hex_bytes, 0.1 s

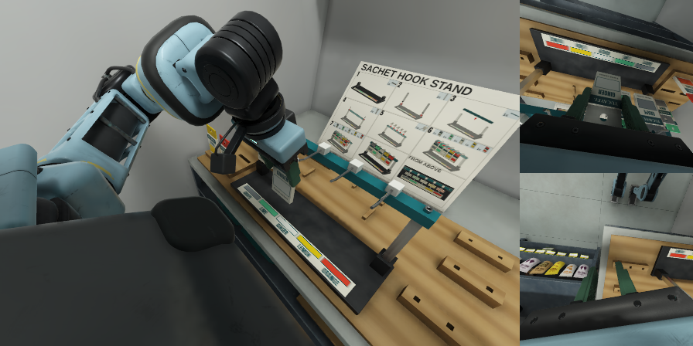R 313 229 -42, 0 100 0, -85 0 52, 32. L 41 249 289, 30 92 24, -63 0 78, 54. Base. Head 51 41. Camera 1298, 0 66 75, 100 0 0

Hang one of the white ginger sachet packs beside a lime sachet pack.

800800800800800800B4A7FC7D87FD8008008009A1800800800800800
